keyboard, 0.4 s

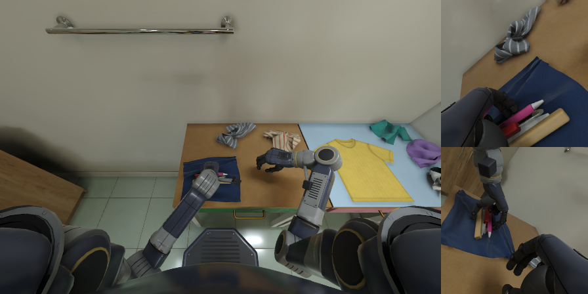R 188 573 295, -23 97 11, -88 -26 40, 20, tips 15 29 124, 24 64 125, 7 64 125, -10 40 66, -21 39 60. L -29 650 285, 0 100 0, -2 0 -100, 63, tips 15 -8 124, 23 -86 126, 6 -85 126, -10 -40 66, -21 -39 59. Base. Head 0 54. Camera 1447, 0 81 58, 100 0 0

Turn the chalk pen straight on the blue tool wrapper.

R> x1 L> x10 thumb 0 -6 0 index 0 9 0 middle 0 5 0
